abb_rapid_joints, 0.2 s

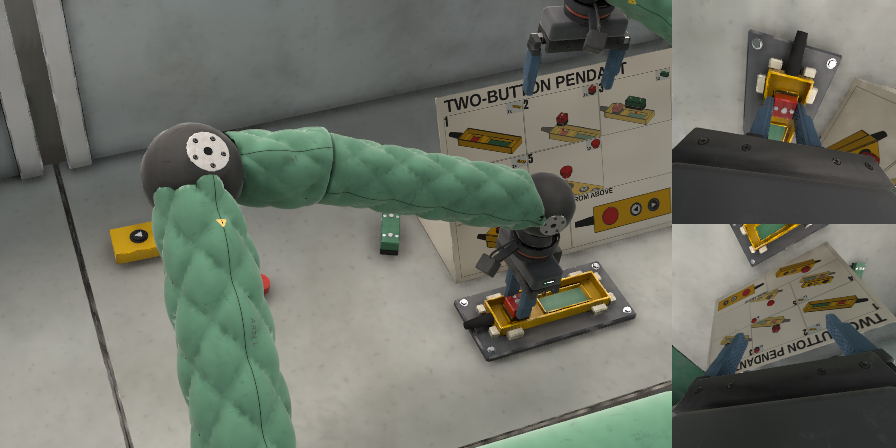R joints 111 43 -89 88 -75 106 -132, 823 -254 313, 0 0 -100, 0 100 0, 110. L joints 113 10 -111 105 109 -69 9, 639 -168 47, 0 0 -100, 98 20 0, 29. Torso joints 478. Camera -265 303 1222, 68 -14 -72, -16 -99 3
T_ROB_R: MoveAbsJ [111.4,42.7,-88.7,88.2,-74.8,105.6,-132.1], vmax, fine, tool0;
T_ROB_R: g_MoveTo 110.0;
T_ROB_L: MoveAbsJ [113.2,10.2,-110.8,105.1,108.7,-69.0,8.6], vmax, fine, tool0;
T_ROB_L: g_MoveTo 28.9;
Set_torso [478.3];

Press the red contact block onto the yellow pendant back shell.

T_ROB_R: MoveAbsJ [111.4,42.7,-88.7,88.4,-74.7,105.6,-132.1], vmax, fine, tool0;
T_ROB_L: MoveAbsJ [113.3,10.1,-110.9,105.2,108.5,-69.1,8.8], vmax, fine, tool0;
T_ROB_L: g_MoveTo 0.0;
